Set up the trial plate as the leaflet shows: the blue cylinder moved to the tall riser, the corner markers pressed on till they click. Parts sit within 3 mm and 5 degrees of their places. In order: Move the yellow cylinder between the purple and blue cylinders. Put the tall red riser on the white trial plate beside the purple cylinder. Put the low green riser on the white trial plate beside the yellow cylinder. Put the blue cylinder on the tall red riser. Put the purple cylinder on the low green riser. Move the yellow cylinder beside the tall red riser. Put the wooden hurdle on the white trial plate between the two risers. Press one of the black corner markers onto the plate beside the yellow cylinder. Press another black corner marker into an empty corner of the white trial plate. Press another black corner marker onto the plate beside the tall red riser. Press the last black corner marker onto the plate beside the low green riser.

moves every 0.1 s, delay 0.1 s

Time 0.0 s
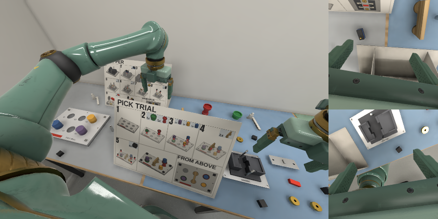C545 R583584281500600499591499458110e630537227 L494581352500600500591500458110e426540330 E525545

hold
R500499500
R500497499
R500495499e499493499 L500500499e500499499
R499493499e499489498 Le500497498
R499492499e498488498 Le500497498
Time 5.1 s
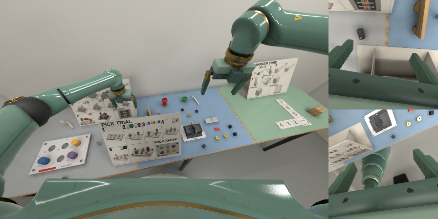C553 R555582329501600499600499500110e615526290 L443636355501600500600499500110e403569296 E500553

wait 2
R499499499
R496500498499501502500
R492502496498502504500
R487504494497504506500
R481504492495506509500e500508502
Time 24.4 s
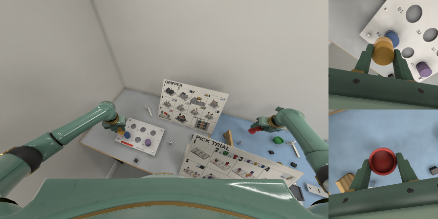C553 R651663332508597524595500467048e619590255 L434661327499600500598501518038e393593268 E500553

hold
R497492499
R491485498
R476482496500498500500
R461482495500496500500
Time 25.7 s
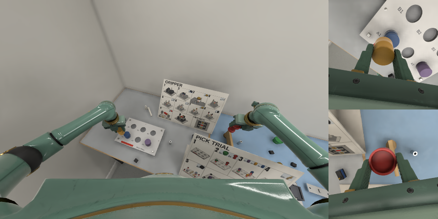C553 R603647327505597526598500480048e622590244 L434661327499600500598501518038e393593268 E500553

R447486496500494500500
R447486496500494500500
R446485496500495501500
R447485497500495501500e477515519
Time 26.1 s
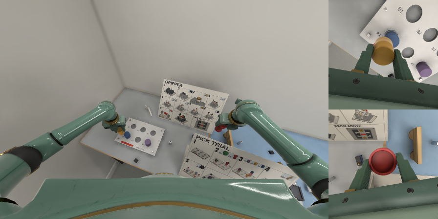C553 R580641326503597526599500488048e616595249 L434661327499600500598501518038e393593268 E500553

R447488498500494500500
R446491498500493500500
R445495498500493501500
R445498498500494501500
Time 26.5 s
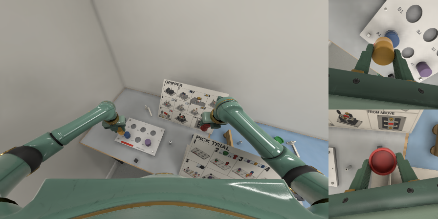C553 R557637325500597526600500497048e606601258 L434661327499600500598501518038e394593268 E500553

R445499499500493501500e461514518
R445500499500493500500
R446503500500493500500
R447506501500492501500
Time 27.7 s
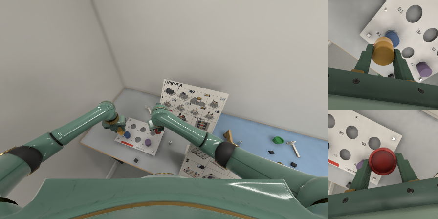C553 R490657329490597523594501534048e558606277 L434661327499600500598501518038e394593268 E500553

R478528509501492501500
R490520505
R497510503500498501500
R500503501500499501500
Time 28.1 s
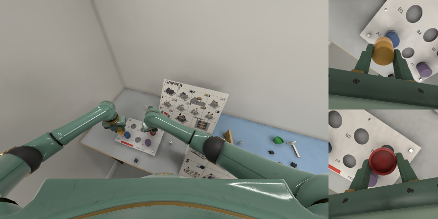C553 R482667333488597522590501543048e548602280 L434661327499600500598501518038e394593268 E500553

hold
hold
R502507501
R504512502
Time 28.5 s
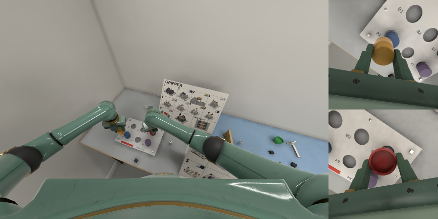C553 R482668333487597522590502543048e548602280 L434661327499600500598501518038e394593268 E500553

R503512502
R502510500
R500508499
R500507499
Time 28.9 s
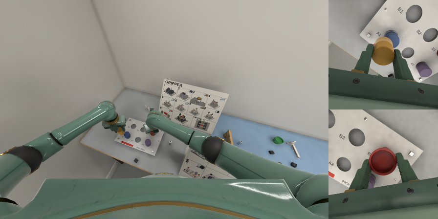C553 R483673334487597522590502543048e547602280 L434661327499600500598501518038e394593268 E500553

R500504500500500499500
hold
hold
R501502500500500500516 L500500500
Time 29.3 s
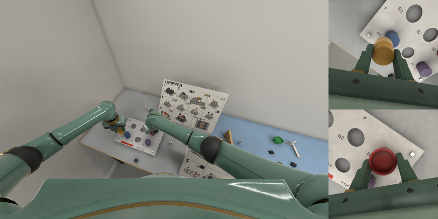C553 R483674334488597523590501543048e545602280 L434661327499600500598501518038e394593269 E500553

hold
hold
hold
R500498499 L501500499
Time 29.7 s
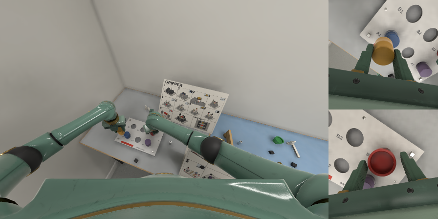C553 R483675334488597523590501543064e545602280 L434661327499600500598501518038e394593268 E500553

R501491499 L507501498
R503483501499500500500 L516502496
R515477506497500499500e515496509 L530505493500500499500
R530475512494500497500e521494513 L540510490
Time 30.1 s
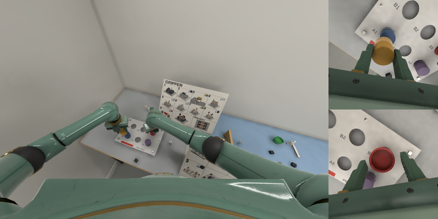C553 R484670334488597522590502543064e547602280 L439662326500600500598500518038e395594269 E500553

R542482517492499495500 L542518490
R549491520490499495500 L537525491
R550496521490500495500 L524523494
R547498519490500495500 L512517497500500499500
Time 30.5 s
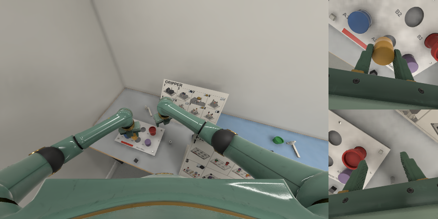C553 R503663342494599509590501543064e556599286 L455670322500600499598500518038e405600270 E500553

R535503514493500495500 L504509498
R521507508496500497500 L501503499
R510505503
hold
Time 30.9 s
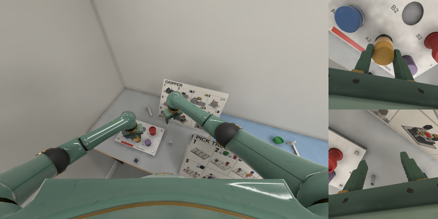C553 R516665347500600500590500543064e559595290 L457674322501600500598499518038e409602270 E500553

hold
hold
L500504500500499500500
L501508500
L501509499
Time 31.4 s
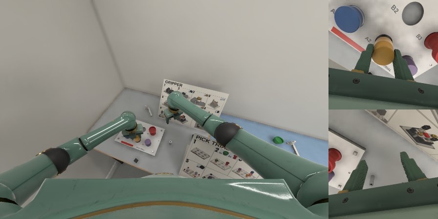C553 R516665347500600500590500543064e559595290 L457675322501600499598499518038e409603270 E500553

L500507499
L500506500
L500506499
L500504499
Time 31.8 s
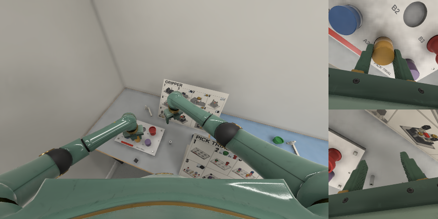C553 R516665347500600500590500543064e559595290 L457678322501600499598499519038e410603270 E500553

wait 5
L501499499
hold
hold
L501500499500500500516
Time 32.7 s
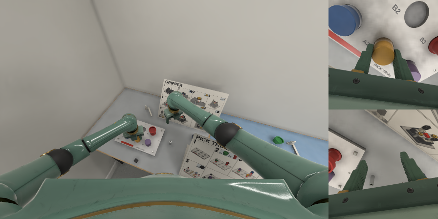C553 R516665347500600500590500543064e559595290 L457679321501600500598499519038e411604269 E500553

hold
hold
hold
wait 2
R504499500500503500504 L500491500
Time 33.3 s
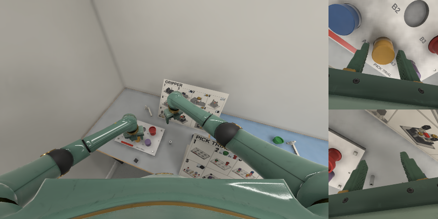C553 R516665347500600500590500543064e559595290 L457679321501600500598499519054e411604269 E500553

R509498500500506500500 L500482500500501500506
R515496500500511500500 L499472500500504500500
R521495500499515500503 L499466500500509500510
R524495499499518500500 L500469500500513501500
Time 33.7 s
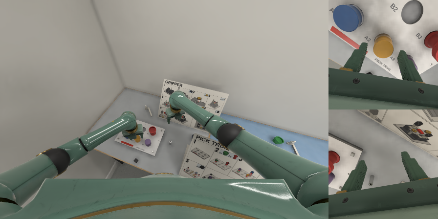C553 R520664347500600501594500535068e562596290 L457672321501600500599499516060e408602270 E500553

R525495499500518500503 L500479500499515501500
R525495500500518500500 L500491500499513500500
R524495500500518500500 L500499500499508500500
R524495500500518499500 L500501500500504500500
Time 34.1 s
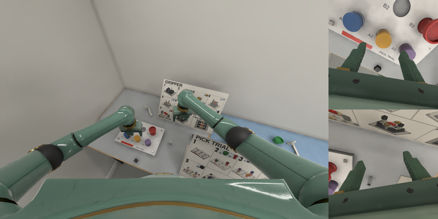C553 R530662347499600500600500508074e570598287 L457663321500600500600500496065e405599272 E500553

R524495500499518500500
R524496500499518500500 L500500499
R523497500500517500500
R517502499500512500500
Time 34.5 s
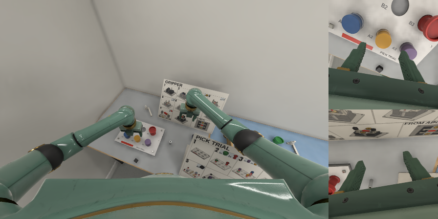C553 R541660347500600500598500480074e577599285 L457663321500600500600500493065e405599272 E500553

R511507499500508500500
R505506500
hold
hold
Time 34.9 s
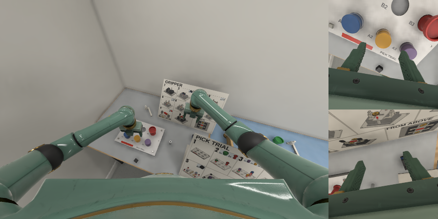C553 R546662347500600500594500467074e579599283 L457663321500600500600500493065e405599272 E500553

hold
B499498500
B497492500
B494484500
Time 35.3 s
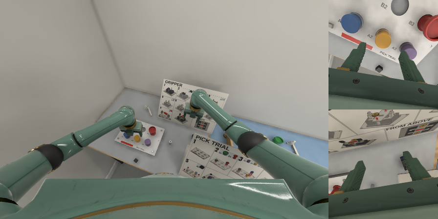C553 R547662347500600500595500467074e579599283 L458663321500600500600500493065e405599272 E500553

R502499499500500500500 B490476499
B487470499
B485465499
R500500499 B484461499
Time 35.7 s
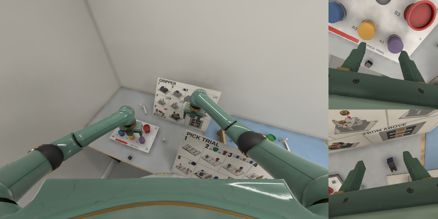C553 R546662347500600500595500467074e577599284 L457663321500600500600500493065e403599273 E500553

B483458499
B483458499
B484461500
B485465500
